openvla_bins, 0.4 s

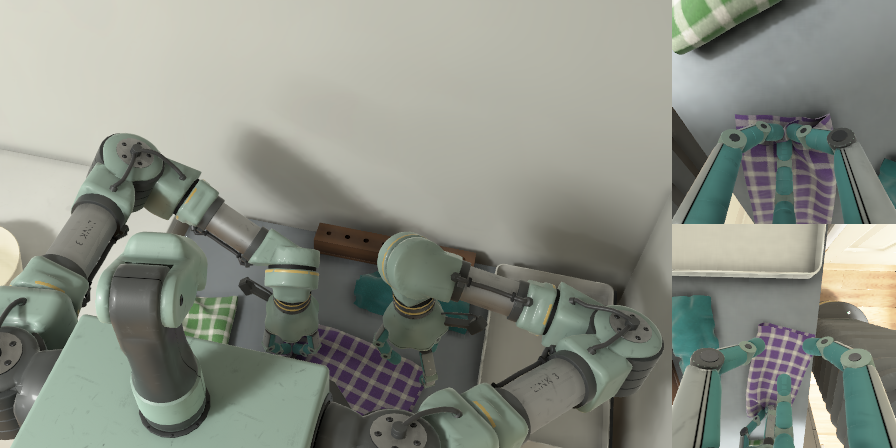R 126 211 1250, 10 66 74, -68 59 -44, 50, tips 0 -33 147, 28 17 147, -28 17 147. L -76 211 1389, -5 61 79, 2 -79 61, 4, tips 0 12 143, 8 -4 143, -8 -4 143. Camera 1205, 0 -65 -76

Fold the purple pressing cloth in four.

128 128 128 128 128 128 90 128 128 128 128 128 128 128 128 128 131 129 127 128 128 128 13 128 112 119 109 139 113 146 139 113
